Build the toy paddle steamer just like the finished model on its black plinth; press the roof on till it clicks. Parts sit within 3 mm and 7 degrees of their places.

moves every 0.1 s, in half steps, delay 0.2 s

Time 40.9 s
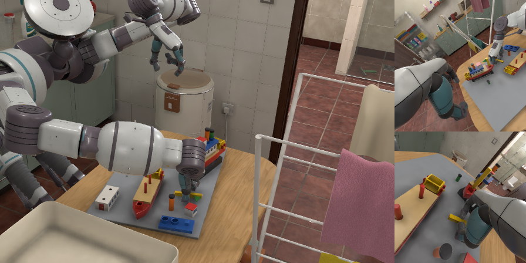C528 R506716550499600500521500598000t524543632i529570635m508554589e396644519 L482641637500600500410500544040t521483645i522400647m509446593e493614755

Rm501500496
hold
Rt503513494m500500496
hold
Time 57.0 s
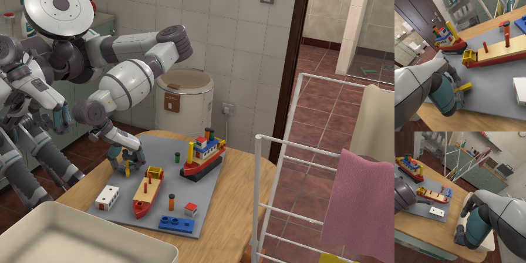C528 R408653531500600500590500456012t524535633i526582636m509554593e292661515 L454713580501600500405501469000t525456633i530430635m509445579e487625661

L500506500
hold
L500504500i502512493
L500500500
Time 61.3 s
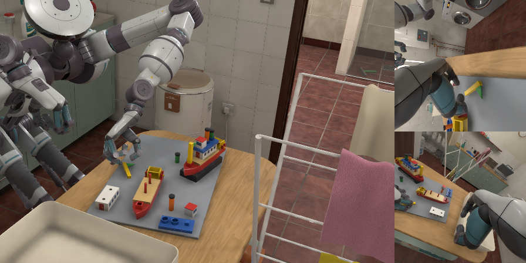C528 R408653531500600500590500456012t524535633i526582636m509554593e292661515 L454704577535574443585499552016t524467633i525416635m509446593e493604710

L504516502498514500500e493494482
L504510502500506500500e502504494
L502504502e502504498
Le500500500
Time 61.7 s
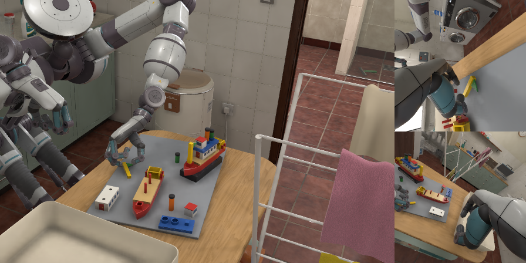C528 R408653531500600500590500456012t524535633i526582636m509554593e292661515 L454706577523571433595499532016t524467633i525416635m509446593e487594704

hold
hold
hold
hold
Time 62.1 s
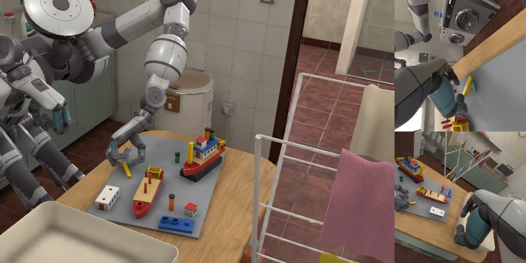C528 R408653531500600500590500456012t524535633i526582636m509554593e292661515 L455707577522571433595499530016t524467633i525416635m509446593e487594704

L498502498500498502500
L496504494500494502500
L498508496500492502500
L500510498
L500510500
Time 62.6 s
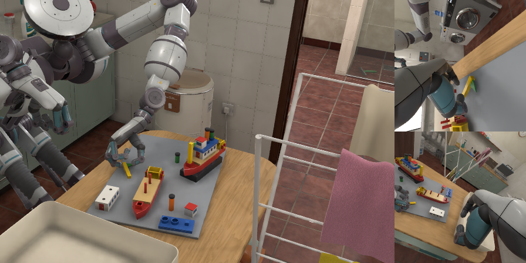C528 R408653531500600500590500456012t524535633i526582636m509554593e292661515 L454707577523571433595500532016t524467633i525416635m509446593e488596704

L500510500
L498510500
L500510500
L500510500
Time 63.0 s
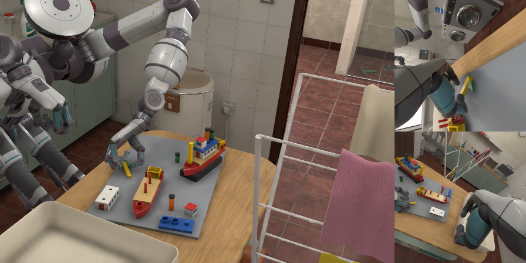C528 R408653531500600500590500456012t524535633i526582636m509554593e292661515 L454710577524571434594501534016t524467633i525416635m509446593e491600705

L500508500
L500508500
L500508500
L500506500
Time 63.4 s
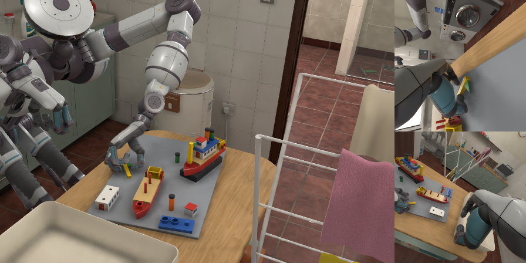C528 R408653531500600500590500456012t524535633i526582636m509554593e292661515 L454712577524571434594501534016t524467633i525416635m509446593e492602705

L500506500
L500506500
L500500500
hold
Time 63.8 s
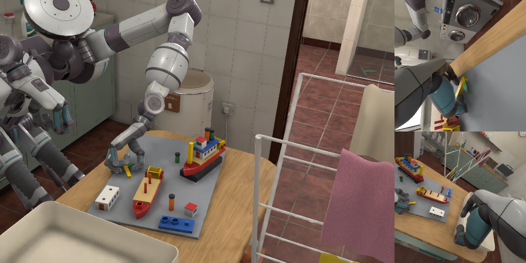C528 R408653531500600500590500456012t524535633i526582636m509554593e292661515 L454713576524571434594501534016t524467633i525416635m509446593e493604705

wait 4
Li500501500
Lt500497500i501504500
L500502500t500496500i501505500
Lt500496500i501505500
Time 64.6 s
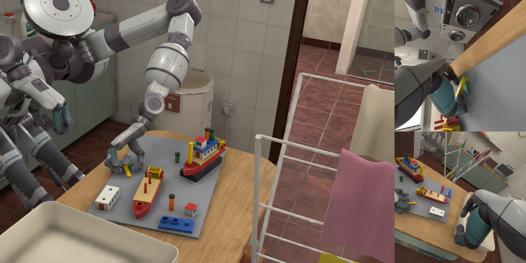C528 R408653531500600500590500456012t524535633i526582636m509554593e292661515 L454713576524571434594501534016t524467633i525416635m509446593e493604705

Li501505500
Lt500498500i501506500
hold
Lt500498500i501506499
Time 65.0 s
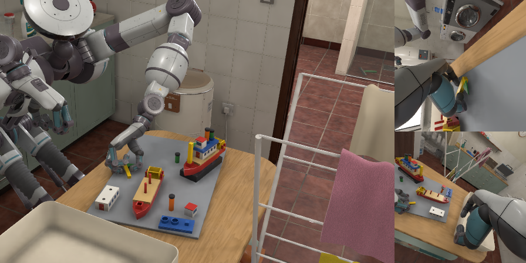C528 R408653531500600500590500456012t524535633i526582636m509554593e292661515 L454713576523571434594501534009t524462633i526421636m509446593e493604705

Lt500498500i501506499
Lt500497500i501506499
Lt500497500i501506500
Lt500496500
Lt500496500i501506500
